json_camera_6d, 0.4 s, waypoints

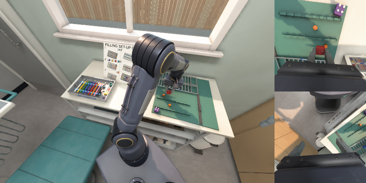R 449 140 286, 0 62 78, -62 -61 49, 110. L 225 -5 689, 0 62 79, -96 -22 18, 29. Base. Head 52 52. Camera 621, 0 -62 -78
{"right": {"position": [0.449, 0.140, 0.286], "rotation": [-0.783, 0.487, -0.386, -0.622, -0.614, 0.486], "gripper": 0.110}, "left": {"position": [0.225, -0.005, 0.689], "rotation": [-0.286, 0.753, -0.592, -0.958, -0.224, 0.178], "gripper": 0.029}, "base": [0.000, 0.000, 0.000], "head": [0.899, 0.901]}

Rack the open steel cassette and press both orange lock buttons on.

{"right": {"position": [0.449, 0.140, 0.286], "rotation": [-0.783, 0.488, -0.385, -0.622, -0.613, 0.487], "gripper": 0.110}, "left": {"position": [0.083, -0.033, 0.691], "rotation": [-0.688, 0.569, -0.450, -0.725, -0.541, 0.426], "gripper": 0.021}, "base": [0.000, 0.000, 0.000], "head": [0.899, 0.901]}
